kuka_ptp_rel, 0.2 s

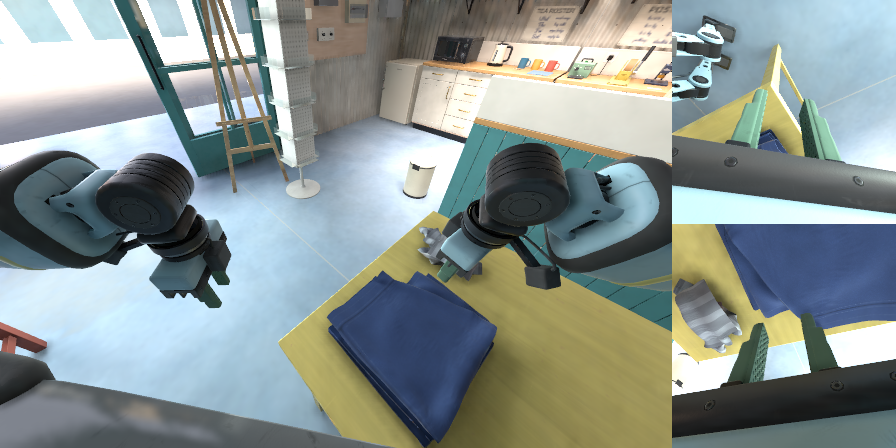R joints 104 41 -73 119 81 -101 30, 450 -165 1022, 17 -1 -99, -70 71 -12, 34. L joints 105 62 -75 135 94 -99 -7, 349 250 1011, 0 0 -100, 98 17 0, 34. Torso joints 447. Base. Head 9 43. Camera 172 12 1367, 72 11 -68, 15 -99 0

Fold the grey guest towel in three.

R: PTP_REL {A1 0.14, A2 -1.92, A3 -1.48, A4 -2.97, A5 -2.97, A6 -0.18, A7 -1.56}
L: PTP_REL {A1 -0.02, A2 0.03, A3 -0.01, A4 -0.05, A5 -0.02, A6 0.02, A7 -0.08}
